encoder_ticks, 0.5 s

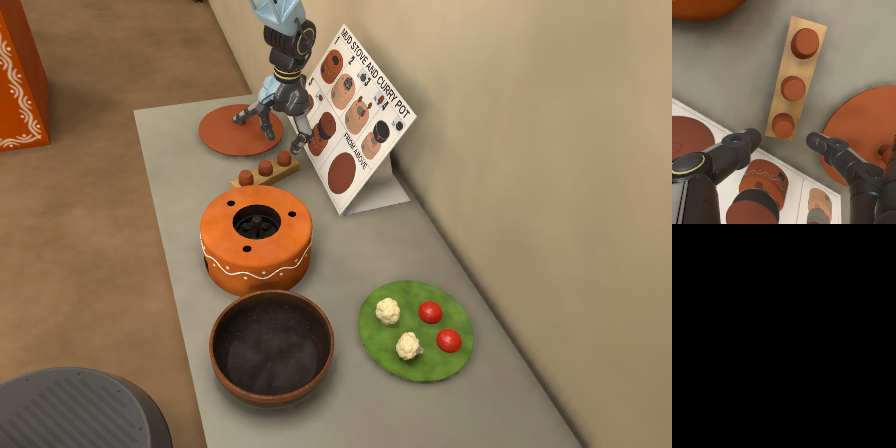R joints 15 68 10 83 -13 31 -90, 793 -105 105, -1 4 -100, 0 100 4, 50, tips 0 -38 176, 30 123 158, 0 36 178, -30 123 158. Torso joints 747. Base. Camera -23 -756 923, 60 34 -73, 58 -81 9
2223,2818,2158,2993,1897,2401,1021,50,0,-38,176,30,123,158,0,36,178,-30,123,158,747,0,0,2048

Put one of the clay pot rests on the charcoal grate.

2215,2832,2154,2975,1895,2399,1027,50,0,-38,176,30,124,157,0,36,178,-30,124,157,747,0,0,2048
